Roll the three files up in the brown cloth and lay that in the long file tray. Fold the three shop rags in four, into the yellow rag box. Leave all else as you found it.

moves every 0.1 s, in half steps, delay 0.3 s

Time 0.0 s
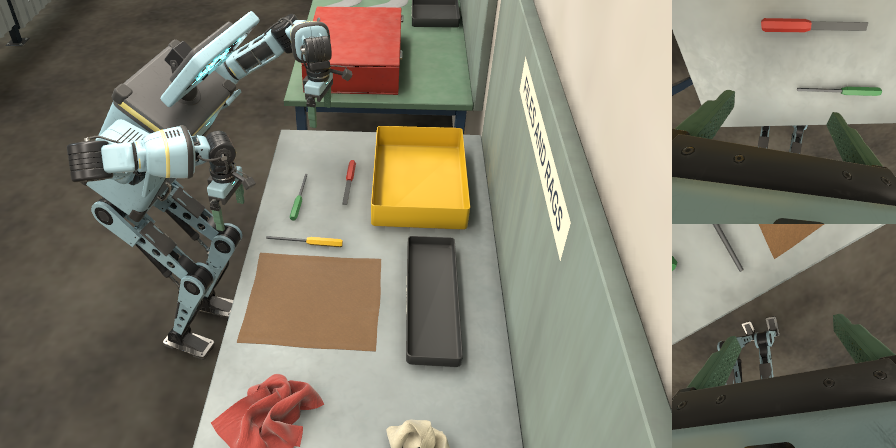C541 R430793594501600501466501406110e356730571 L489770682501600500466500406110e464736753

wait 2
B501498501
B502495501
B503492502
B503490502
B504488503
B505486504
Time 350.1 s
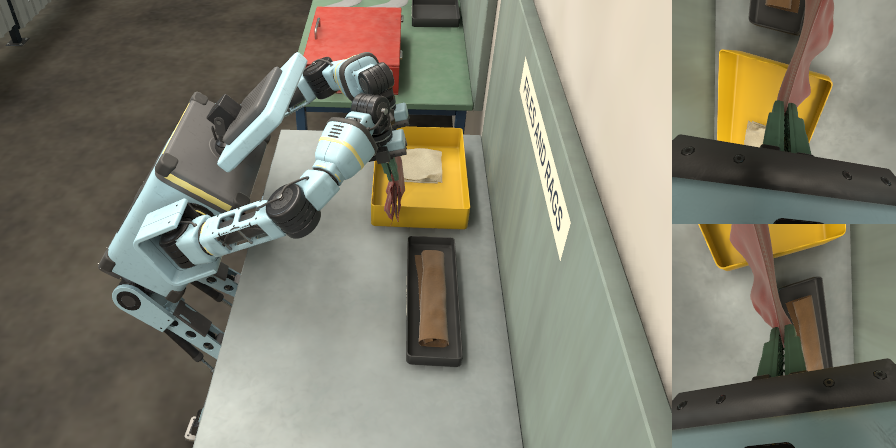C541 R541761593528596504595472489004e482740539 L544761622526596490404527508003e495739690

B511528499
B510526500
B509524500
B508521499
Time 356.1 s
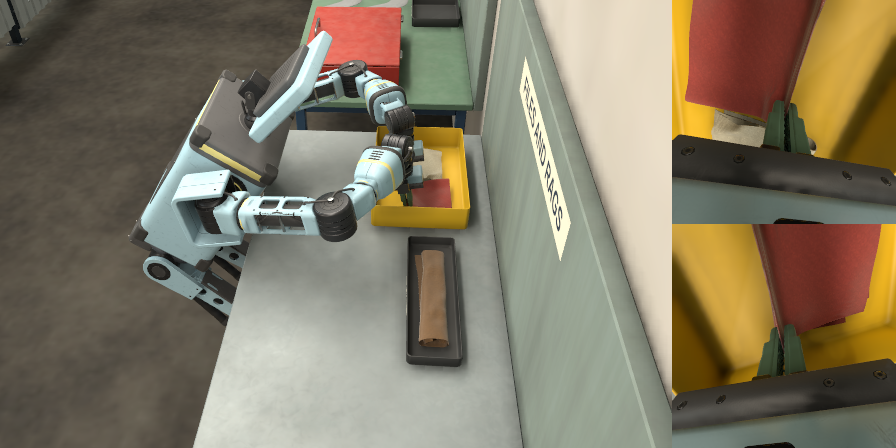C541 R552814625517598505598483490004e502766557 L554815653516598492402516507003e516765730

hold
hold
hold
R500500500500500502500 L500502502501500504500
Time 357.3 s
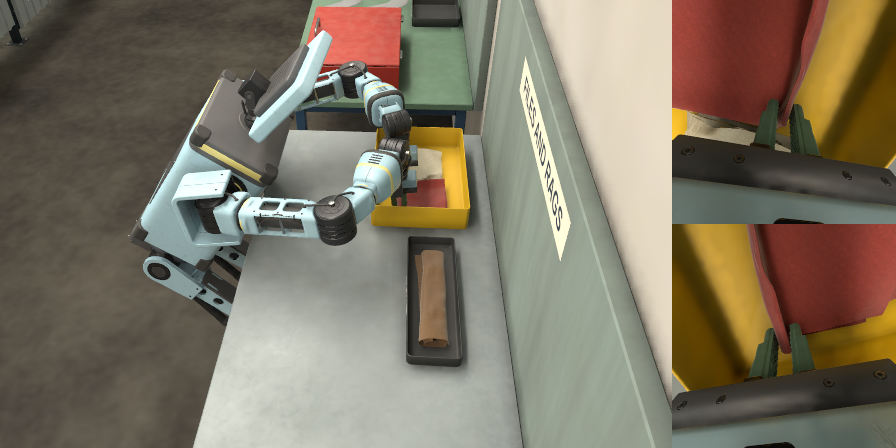C541 R548816625511599506599489491018e502767556 L550816654510599493401511508017e516766730

R476496501501500504500 L476496501501500504500
R476494501501500504500 L476494501501500504500
R478490503499500506504 L478490503501500506504
R484478501 L484478501499500506500
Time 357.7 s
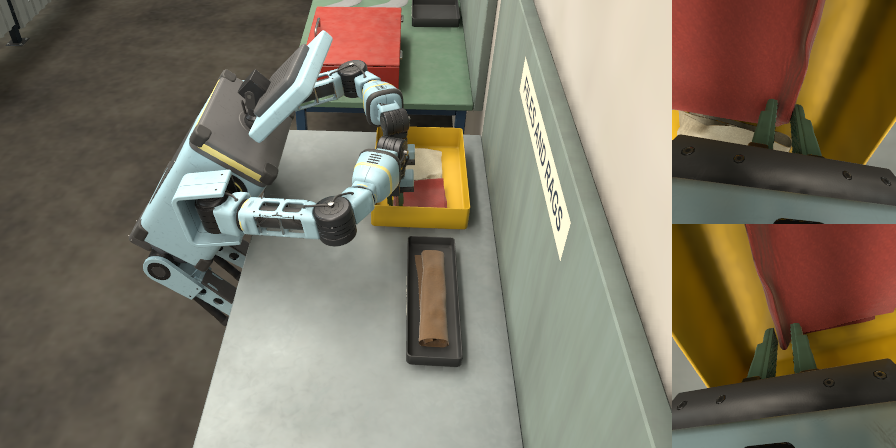C541 R544815626508599506599492491018e501766555 L546815654507599492401508509017e516765731

R488466503501500504512 L490464500499500504514
R494454499e495472503 L494454501e497472495
R502446498500500500509 L500448500500500500509
R505438497 L506438501500500498500
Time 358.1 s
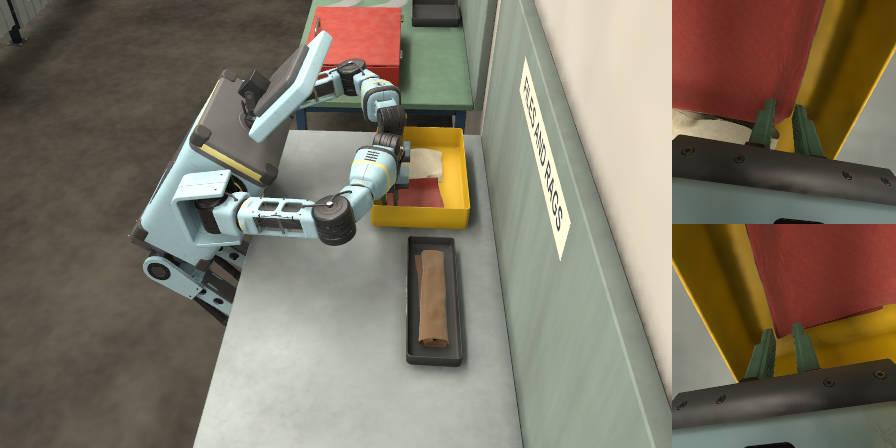C541 R540811626505600507599496491032e501765555 L542810655503600492400504508031e515764732

R509432496500500498509 L511432504500500498509
R515426495 L515426505
R517426494 L517426502e492462483
R512454497 L513454501
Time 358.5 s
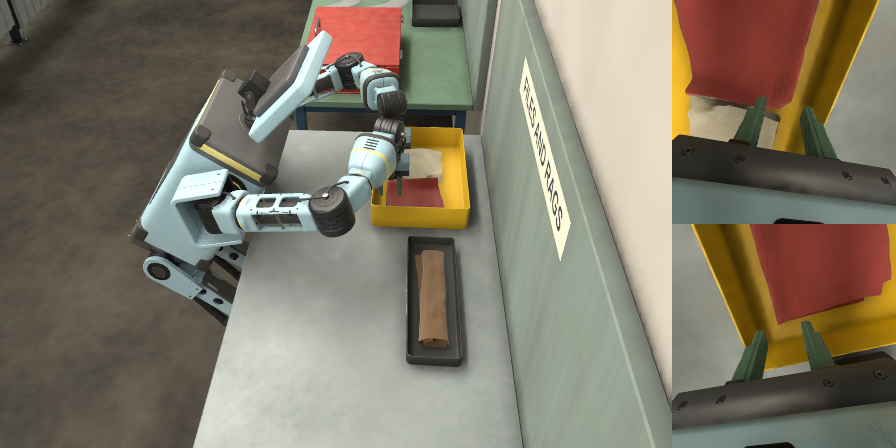C541 R541797625505600507599495491050e500757556 L543797655504600492400505508049e514757730

R504486499 L504486501
hold
hold
hold
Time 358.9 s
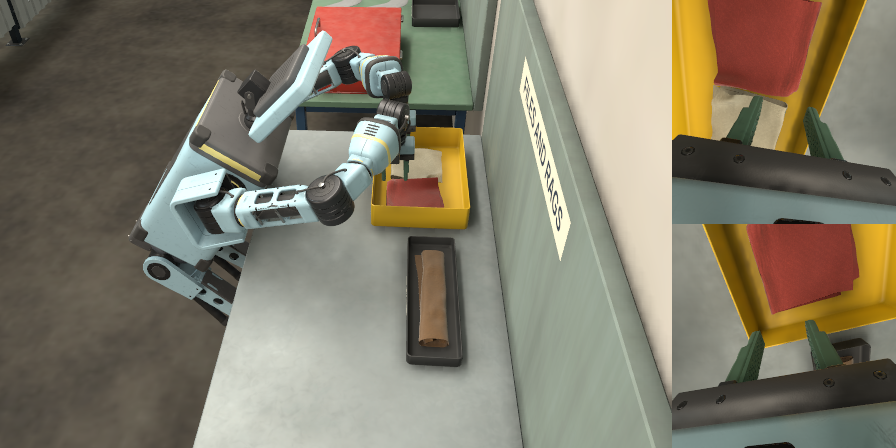C541 R543787625506600507599495491050e499753559 L546787655504600492400505509049e513752728

hold
hold
R498502500 L500502500
hold
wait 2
